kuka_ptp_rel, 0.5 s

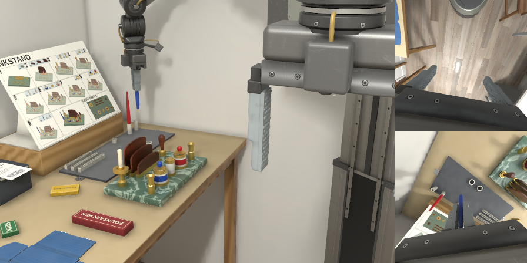R joints 46 101 -88 82 -50 12 85, 196 -760 1011, 0 -1 -100, 16 99 -1, 10. L joints 121 39 -127 85 -76 25 161, 569 395 1233, 0 0 -100, -50 86 0, 110. Torso joints 921. Base. Camera 858 633 1398, -52 -79 -34, -83 55 -1

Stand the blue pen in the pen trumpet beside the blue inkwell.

R: PTP_REL {A1 -0.02, A2 -0.75, A3 4.57, A4 23.69, A5 -3.47, A6 -15.20, A7 7.95}
R: GRIP(6.6)
L: PTP_REL {A1 -0.02, A2 -0.03, A3 -0.01, A4 -0.05, A5 0.01, A6 0.01, A7 -0.02}
